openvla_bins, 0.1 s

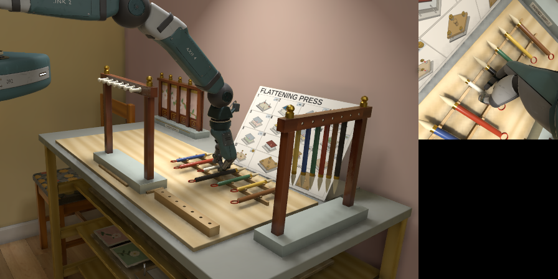R 28 80 1257, -33 61 72, 46 77 -44, 7, tips 15 31 124, 16 61 125, 6 44 74. Base. Camera 462, 5 -96 -28

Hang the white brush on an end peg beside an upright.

127 129 129 128 126 128 19 128 128 128 128 128 128 128 128 128 128 128 128
